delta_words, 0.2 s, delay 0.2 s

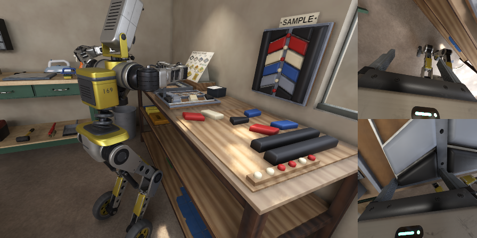R -116 324 1241, 3 100 -7, 38 -7 -92, 110. L -380 207 1253, 0 100 0, 79 0 -61, 110. Base. Camera 364, 1 39 92, 100 -3 0

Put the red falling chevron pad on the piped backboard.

R up 14 near 1 tipaway 0 L right 0 B500500500
